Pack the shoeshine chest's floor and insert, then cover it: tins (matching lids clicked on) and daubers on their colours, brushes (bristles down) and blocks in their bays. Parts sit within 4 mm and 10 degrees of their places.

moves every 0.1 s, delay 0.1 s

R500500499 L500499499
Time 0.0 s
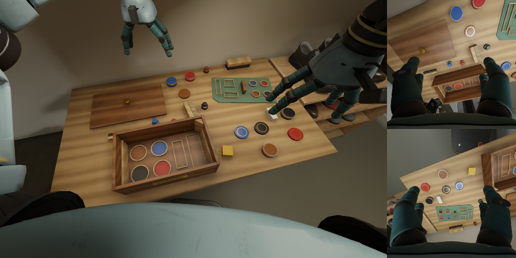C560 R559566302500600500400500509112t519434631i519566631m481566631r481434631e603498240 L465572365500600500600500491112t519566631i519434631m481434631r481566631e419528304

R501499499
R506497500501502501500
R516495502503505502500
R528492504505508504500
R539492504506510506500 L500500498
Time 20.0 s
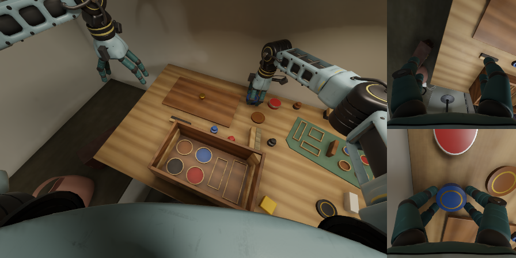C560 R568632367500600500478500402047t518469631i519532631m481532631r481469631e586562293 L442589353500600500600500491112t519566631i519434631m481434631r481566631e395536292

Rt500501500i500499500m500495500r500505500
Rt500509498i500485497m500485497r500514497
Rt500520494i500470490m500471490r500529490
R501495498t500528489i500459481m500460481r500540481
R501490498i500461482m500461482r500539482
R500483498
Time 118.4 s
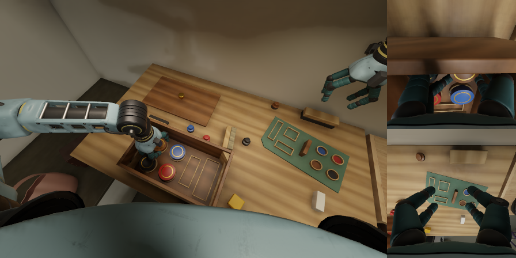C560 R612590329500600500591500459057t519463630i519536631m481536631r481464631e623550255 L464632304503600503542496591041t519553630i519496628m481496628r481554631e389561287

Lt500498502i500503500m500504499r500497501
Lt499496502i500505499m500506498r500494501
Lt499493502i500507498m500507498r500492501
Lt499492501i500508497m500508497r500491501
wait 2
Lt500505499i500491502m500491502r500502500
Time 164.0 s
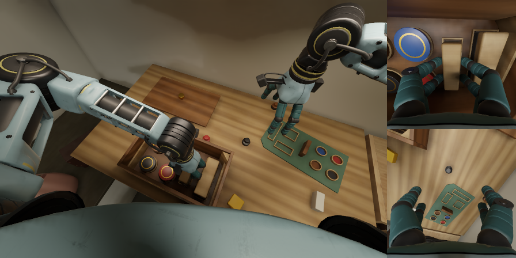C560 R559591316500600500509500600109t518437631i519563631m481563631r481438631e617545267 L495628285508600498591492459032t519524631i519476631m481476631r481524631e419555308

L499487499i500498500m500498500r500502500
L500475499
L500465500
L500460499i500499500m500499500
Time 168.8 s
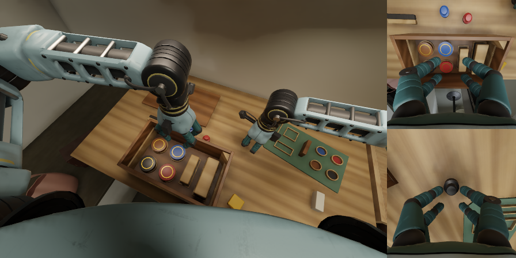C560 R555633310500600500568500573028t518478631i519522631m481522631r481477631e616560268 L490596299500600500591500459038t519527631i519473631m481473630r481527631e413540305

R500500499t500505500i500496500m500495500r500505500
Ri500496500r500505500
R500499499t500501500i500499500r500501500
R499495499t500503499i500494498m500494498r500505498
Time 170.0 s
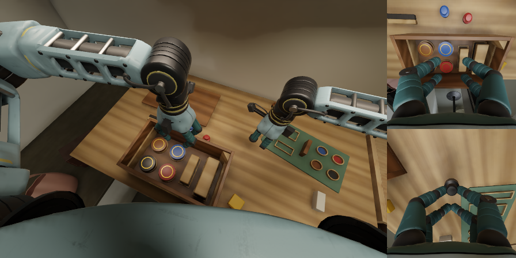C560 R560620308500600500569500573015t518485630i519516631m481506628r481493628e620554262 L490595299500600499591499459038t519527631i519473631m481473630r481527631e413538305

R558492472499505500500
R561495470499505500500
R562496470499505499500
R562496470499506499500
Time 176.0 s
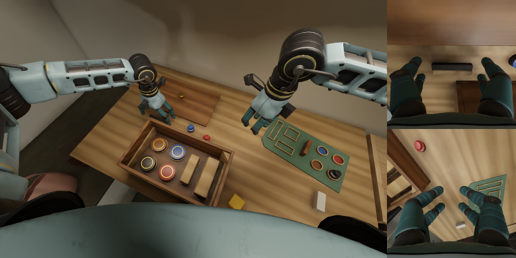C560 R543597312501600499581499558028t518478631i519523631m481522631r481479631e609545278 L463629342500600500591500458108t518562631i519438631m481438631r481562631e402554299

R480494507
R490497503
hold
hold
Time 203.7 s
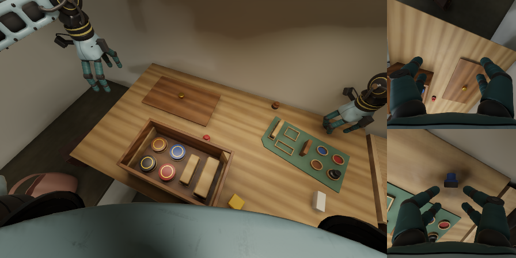C560 R638628324512599501599488498041t519471631i519529631m481528631r481471631e624553249 L427590355500600500509500600104t519560631i519440631m481440632r481560631e389541288

R502514499504502504500
R502514499
R500512500
hold
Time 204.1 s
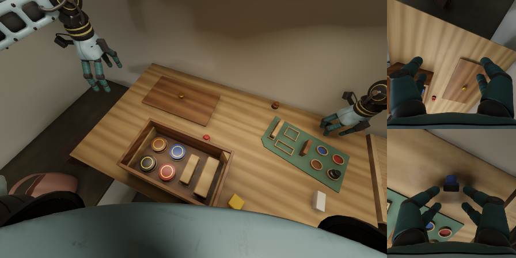C560 R638632324509600504600492496041t519471631i519529631m481528631r481471631e624554249 L427590355500600500509500600104t519560631i519440631m481440632r481560631e389541288

hold
hold
R500499499
hold
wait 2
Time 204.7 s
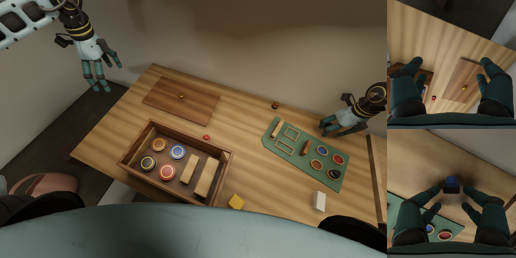C560 R639633324509600504600492496041t519471631i519529631m481528631r481471631e624554249 L427590355500600500509500600104t518560631i519440631m481440632r481560631e389541288

R499500499t500512500i500488500m500489500r500512500
Rt500504499i500495499m500495499r500505499
Rt500504500i500496500m500496500r500504500
R500500499t500505500i500495500m500495500r500506500
Rt500505500i500496500r500505500
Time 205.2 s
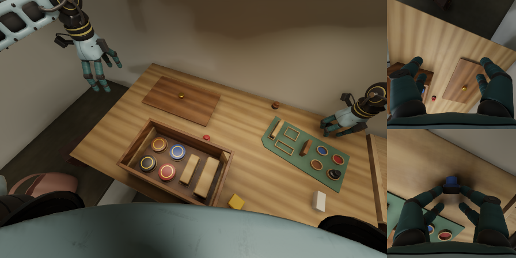C560 R638634324509600504600492496029t519477631i519523631m481523631r481477631e624554249 L427590355500600500509500600104t519560631i519440631m481440632r481560631e389541288

Rt500501500i500499500m500495500r500505500
Rt500503498i500493498m500495498r500505498
Rt500508497i500487495m500490496r500510496
Rt500511496i500482493m500487494r500513494
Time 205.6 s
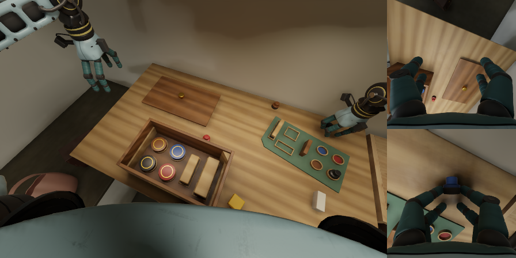C560 R639634324509600504600492496026t519479631i519522631m481516630r481484630e624554249 L427590355500600500509500600104t518560631i519440631m481440632r481560631e389541288

R499498499i500483494
R499494499t500512496i500483494m500493497r500507497
R499488499m500497499r500503499
R499479499
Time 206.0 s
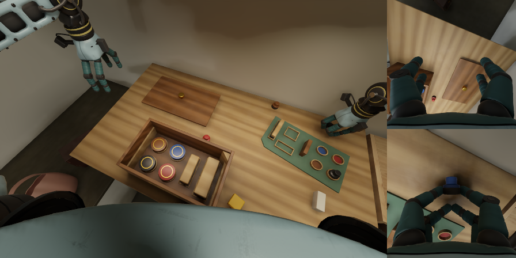C560 R638633324509600504600492496024t519480630i519520631m481507626r481493626e624554249 L427590355500600500509500600104t519560631i519440631m481440632r481560631e389541288

R497472498
R488470498
R477473498
R461476497
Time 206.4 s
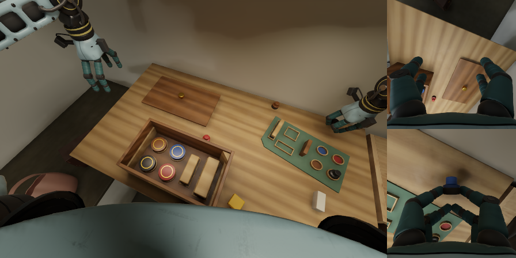C560 R636624324509600505600491496024t519480630i519520631m481507626r481493626e625552246 L427590355500600500509500600104t519560631i519440631m481440632r481560631e389541288

R449479496
R440483494
R436486494
R434488494
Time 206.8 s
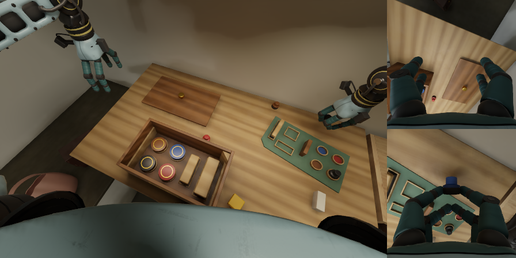C560 R622618323509599505600491496024t519480630i519520631m481507626r481493626e625551245 L427590355500600500509500600104t519560631i519440631m481440632r481560631e389541288

R433489495
R432490495e495498522
R432490494e493496526
R432490494
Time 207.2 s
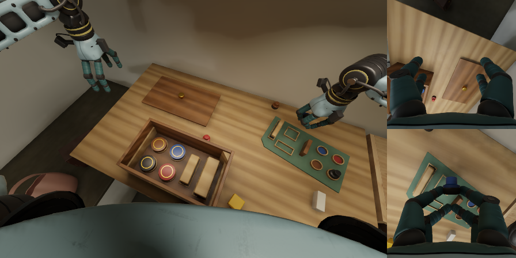C560 R599614322509599505599491496024t519480630i519520631m481507626r481493626e625551249 L427590355500600500509500600104t518560631i519440631m481440632r481560631e389541288

R432490494
R432491494
R433491494
R433490494
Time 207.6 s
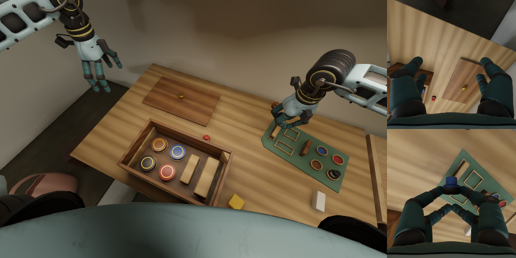C560 R573610320509599504599491496024t519480630i519520631m481507626r481493626e619551263 L427590355500600500509500600104t518560631i519440631m481440632r481560631e389541288

R433490494e472497544
R433490494e467496545
R434490494e462495543
R435490494e459497541
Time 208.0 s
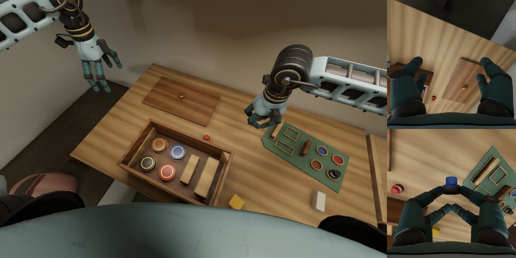C560 R549607318509599504599491496024t519480630i519520631m481507626r481493626e608549279 L427590355500600500509500600104t519560631i519440631m481440632r481560631e389541288

R438491494e457497537
R446491495e458498531
R455493495e466498523
R468495496e473499516
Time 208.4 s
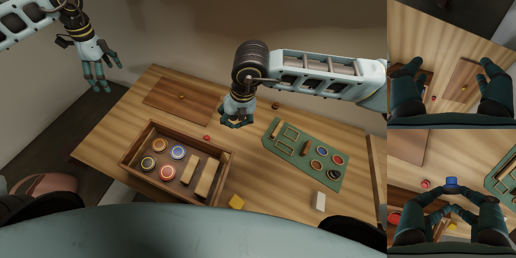C560 R529604317510599504599491496024t519480630i519520631m481507626r481493626e594549291 L427591355500600500509500600104t518560631i519440631m481440632r481560631e390541288

R480497497e484498509
R490498498
hold
R500499499
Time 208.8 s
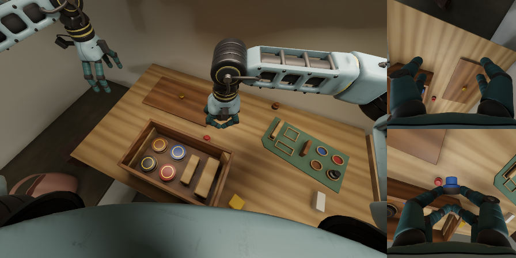C560 R521603316509599504600491496024t519480630i519520631m481507626r481493626e590548293 L427591355500600500509500600104t519560631i519440631m481440632r481560631e390541288

hold
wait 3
R502500499
hold
hold
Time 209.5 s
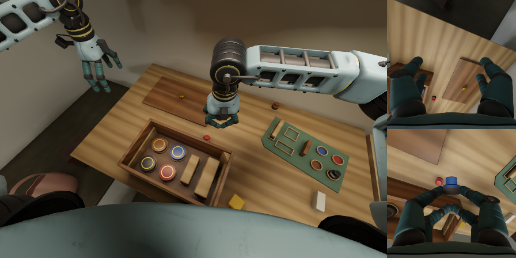C560 R521603316509600504600491496024t519480630i519520631m481507626r481493626e590548293 L427591355500600500509500600104t518560631i519440631m481440632r481560631e390541288

hold
R501500498
B499496494
B498490482
B497482469
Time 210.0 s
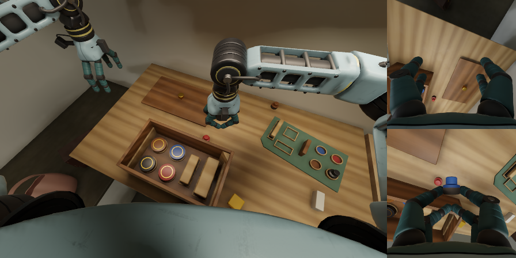C560 R522603316509599504600491496024t519480630i519520631m481507626r481493626e592548293 L427591355501600500509500600104t519560631i519440631m481440632r481560631e391541287

B496475457
B494468446
B492463436
B491459429
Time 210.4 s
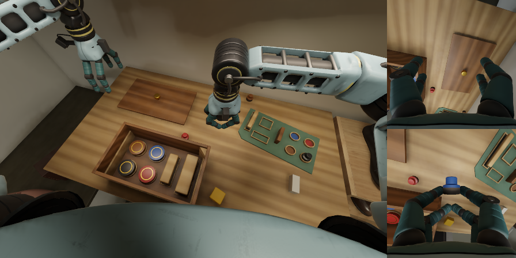C560 R522603316509600504600491496024t519480630i519520631m481507626r481493626e591548292 L427591355500600500509500600104t519560631i519440631m481440632r481560631e390541287

B490456424
B490454421
R501499499 B489454420
B490455422
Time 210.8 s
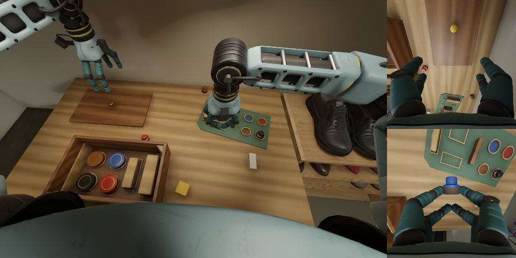C560 R521603316509600504600491496024t519480630i519520631m481507626r481493626e590548292 L427591355500600500509500600104t518560631i519440631m481440632r481560631e389541287

B490457425
B491461431
B492465439
B494471449
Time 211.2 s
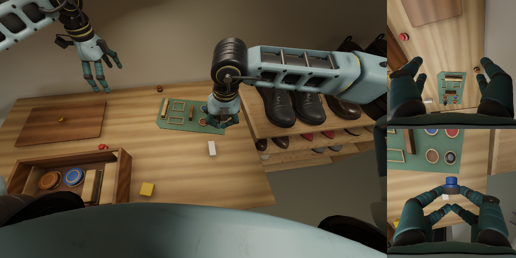C560 R521603316508600504600492496024t519480630i519520631m481507626r481493626e590548293 L426590355500600500509500600104t518560631i519440631m481440632r481560631e389541288

B496477460
B498484473
B499492486
hold
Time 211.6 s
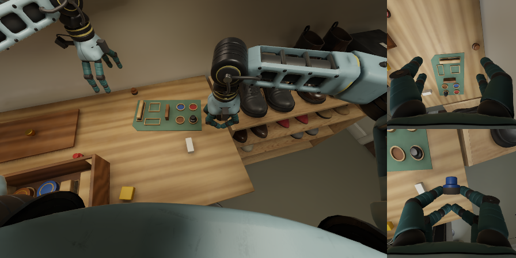C560 R521603316508600504600492496024t519480630i519520631m481507626r481493626e589548293 L426590355500600500509500600104t518560631i519440631m481440632r481560631e388541288

hold
hold
hold
hold
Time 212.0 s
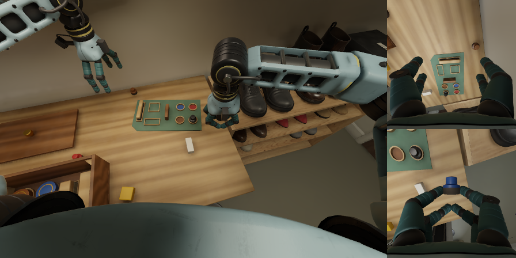C560 R522603316509600504600491496024t519480630i519520631m481507626r481493626e591548293 L427591355500600500509500600104t519560631i519440631m481440632r481560631e390541288

R501499499500496503500 L507498496500502498500t500492500i500507500m500506499r500493500
R499498499500491507500 L512497492499504496500t500487500i500512500m500511499r500488500
R497496500501482514500 L523495486499508491500t500488500i500512500m500511500r500489500
R497495501502473520500 L535493480498512487500t500488500i500511500m500512500r500489500
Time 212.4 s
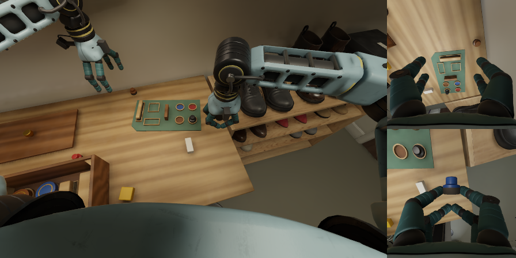C560 R521603316501600505600499506024t519480630i519520631m481507626r481493626e594549291 L430590353505600499514500599084t519549631i519449631m481449631r481551631e389542287

R496494502506465526500 L547491474499517482500t500488500i500511500m500512500r500489500
R495493503510459530500 L554489470499520479500t500488500i500511500m500512500r500489500
R494493503515458532500 L558489467500521476500t500488500i500511500m500512500r500489500
R493493503519458533500 L559488467501521475500t500488500i500511500m500512500r500489500
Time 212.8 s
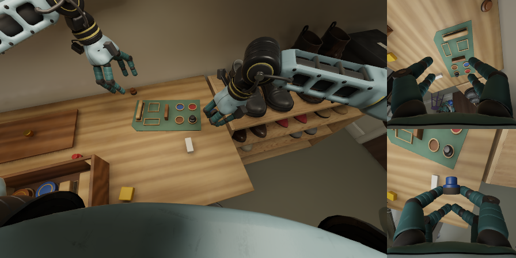C560 R517600318466594507582527550024t519480630i519520631m481507626r481493626e606555282 L448587343526596495535496594057t519535631i519462631m481462631r481539631e387543285

R493493503524460533500 L559489467503520474500t500488500i500512500m500512500r500488500
R493493503528463533500 L559489467504519474500t500495500i500512500m500511500r500488500e498506498
R493494503530467532500 L558488467505518475500t500496500i500506500m500505500r500494500
R493495503531472530500 L556487468506517475500i500505500m500505500r500494500
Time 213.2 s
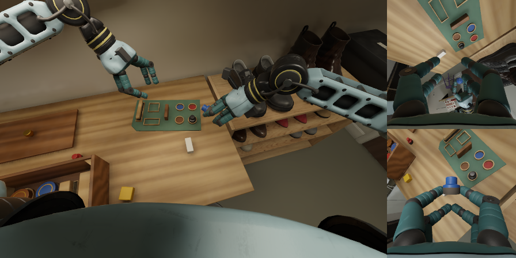C560 R514598319433574508544530585024t519480630i519520631m481507626r481493626e613561272 L466584334549587490550482584036t519525631i519473632m481474631r481527632e386545285

R494496503529478526500 L550485471506515477500t500495499i500505499m500505499r500495499
R495497503525484521500 L543484475506513479500t500499500i500502500m500501500r500498500
R496497501519489515500 L535482481506511482500i500501500m500501500r500499500
R498498500513494510500 L527481485506509484500
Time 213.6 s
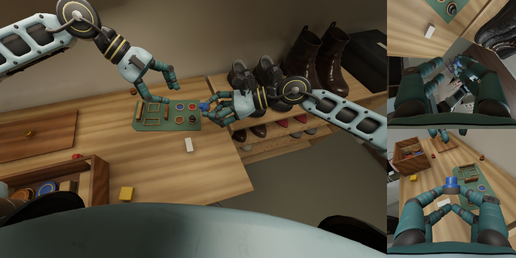C560 R512596320413549508513507599024t519480630i519520631m481507626r481493626e616569264 L483578324567573485557462573029t519522631i519477631m481477631r481523631e386548285

R499499500507497506500 L517482490504506488500
L508485494503504492500
L503491497
hold
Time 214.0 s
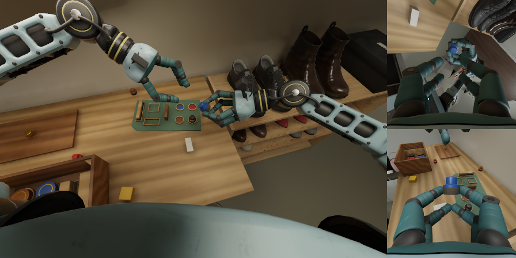C560 R511596320410542508509500600024t519480630i519520631m481507626r481493626e616572262 L489572321575564483557451566030t519523631i519477631m481477631r481523631e387549285

L500499499500500499500
hold
hold
Rt500511497i500482494
